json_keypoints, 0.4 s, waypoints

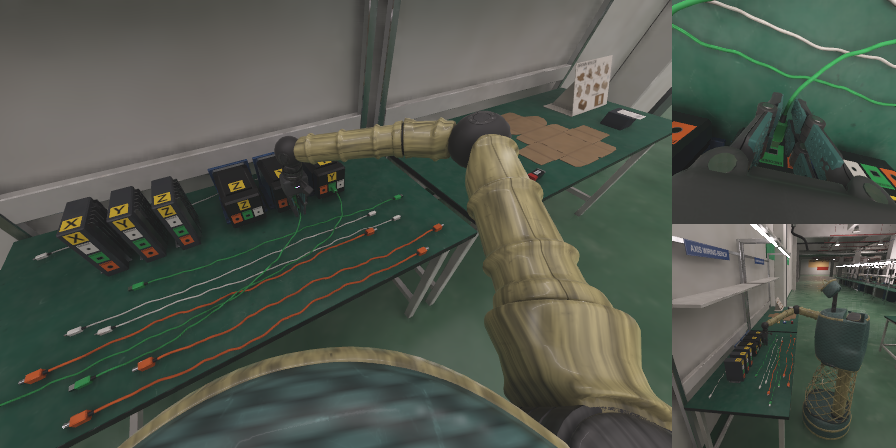R 791 35 70, 2 0 -100, -33 94 0, 15. Base. Head -8 47. Camera 129 -11 679, 68 -9 -73, -14 -99 0
{"arm": {"points": [789.1, 35.0, 190.2, 796.8, 18.8, 70.3, 785.2, 51.6, 70.2]}, "base": [0.0, 0.0, 0.000], "head": [-0.138, 0.818]}

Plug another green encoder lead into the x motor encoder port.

{"arm": {"points": [790.8, 34.7, 190.9, 796.2, 25.5, 71.0, 789.5, 44.4, 70.9]}, "head": [-0.133, 0.814]}
